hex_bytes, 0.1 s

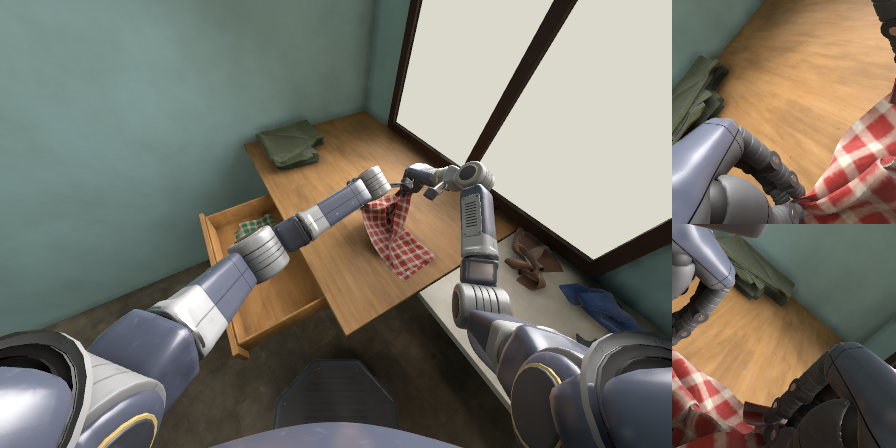R 233 529 559, -17 95 25, -53 -30 79, 0, tips 16 38 125, 22 50 126, 3 45 124, -13 47 121, -27 49 110. L 90 565 533, -1 100 6, 10 6 -99, 0, tips 14 -37 125, 24 -50 125, 7 -51 126, -10 -43 56, -22 -42 51. Base. Head 0 52. Camera 1408, 0 79 61, 100 0 0

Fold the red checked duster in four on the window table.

81D82C7AD8117F484EFFF8008008008008008008008008008008008008008008007897FA7738218037FFFFF800800800800800800800800800800800800800800800800800800800800
